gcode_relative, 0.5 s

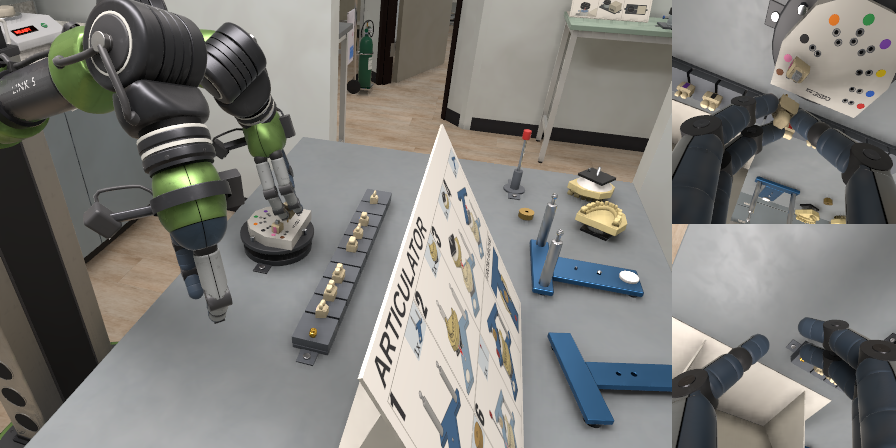R 549 -294 164, 0 7 -100, -68 73 5, 23, tips 0 -21 146, 12 20 147, -12 20 146. L 523 -9 103, 34 -9 -94, -24 96 -17, 6, tips 0 14 145, 12 -13 148, -12 -6 146. Base. Camera 773 -628 500, -23 81 -54, 96 28 2

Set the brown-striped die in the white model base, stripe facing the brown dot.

T1 G91 G1 X0.1 Y0.0 Z-0.2 A-2.7 B0.1 C7.9 S23.2
T2 G91 G1 X-0.5 Y-0.5 Z-1.5 A0.0 B-0.5 C0.2 S0.0
